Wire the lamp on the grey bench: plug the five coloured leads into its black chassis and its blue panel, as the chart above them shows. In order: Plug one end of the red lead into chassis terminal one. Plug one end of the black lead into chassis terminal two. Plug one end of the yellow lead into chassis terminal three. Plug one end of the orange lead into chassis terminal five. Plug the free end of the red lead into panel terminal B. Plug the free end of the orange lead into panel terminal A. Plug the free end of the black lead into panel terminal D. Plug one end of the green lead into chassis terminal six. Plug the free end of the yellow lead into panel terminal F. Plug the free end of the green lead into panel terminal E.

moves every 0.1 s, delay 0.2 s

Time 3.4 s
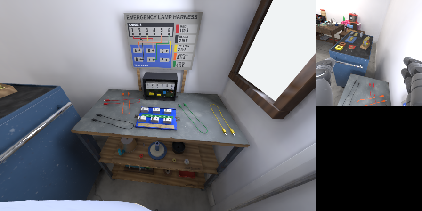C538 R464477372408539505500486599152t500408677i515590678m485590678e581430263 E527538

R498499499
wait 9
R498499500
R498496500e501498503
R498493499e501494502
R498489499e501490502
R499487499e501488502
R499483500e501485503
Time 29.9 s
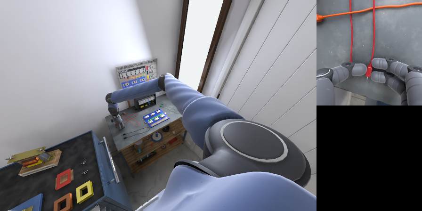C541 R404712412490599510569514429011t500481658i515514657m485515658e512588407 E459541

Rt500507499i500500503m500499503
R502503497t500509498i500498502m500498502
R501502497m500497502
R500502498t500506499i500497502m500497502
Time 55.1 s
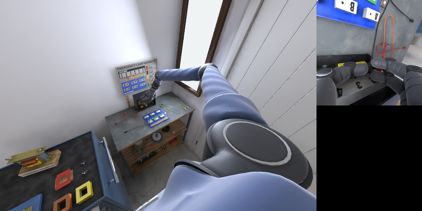C541 R460687466447582478440446441005t500486658i515513659m485514660e575572407 E459541

R500498498
R501498497t500501499i500499500m500499499
R501498496t500498500i500501500m500501500
R502498495t500496500i500502500m500502500e497498502
R506498490i500503501
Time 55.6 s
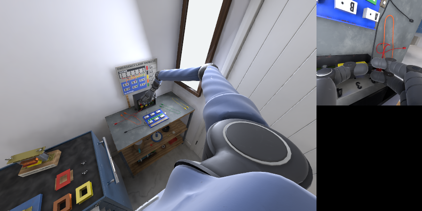C541 R461687466447582478440445441005t500486658i515513660m485514659e576572407 E459541

R509498485
R509498486
R505498490
R500496493
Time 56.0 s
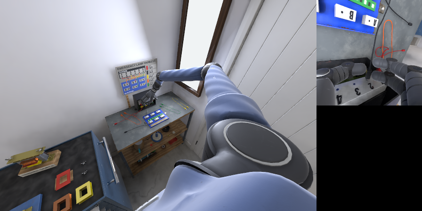C541 R464687461447582478440446441011t500482658i515516660m485516660e581571405 E459541

R496495494
R495495498
R496497502
R496498504
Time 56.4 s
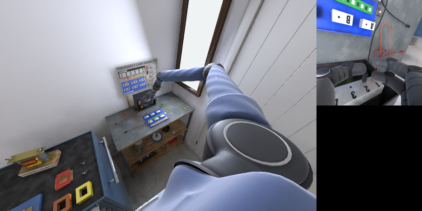C541 R463686460447582478440445441011t500482658i515516660m485516660e581571405 E459541

R495497506500500500500t500500501
R494497506
R494498506
R495497505
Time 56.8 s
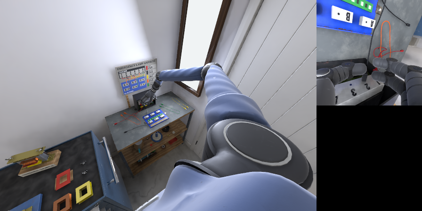C541 R462686462447582477440445442010t500484658i515516660m485516660e578571406 E459541

R494496506t500497502
hold
Rt500496503
hold
